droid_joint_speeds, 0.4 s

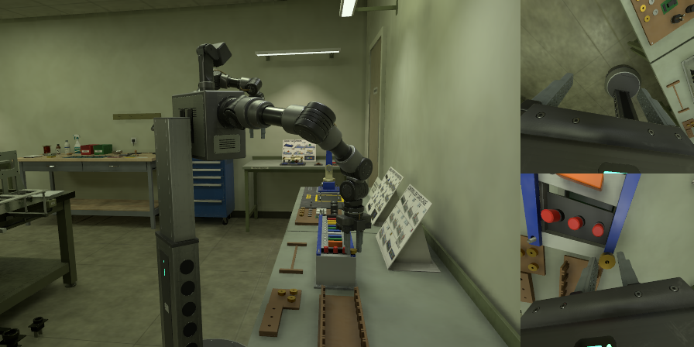R joints 36 87 -76 95 -50 -6 -162, 285 -626 138, 0 0 -100, 98 -21 0, 33. L joints 132 40 -130 101 -73 28 144, 520 362 478, 0 0 -100, 0 -100 0, 110. Torso joints 925. Base. Camera -685 -1577 605, 53 84 -15, 84 -54 -2

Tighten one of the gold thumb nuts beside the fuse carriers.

[-0.01, 0.00, 0.00, 0.01, 0.01, 0.00, -0.06, 1.00, 0.00, 0.00, 0.00, 0.00, 0.00, 0.00, 0.00, 0.00, 0.000, 0.000, 0.000, 0.000]
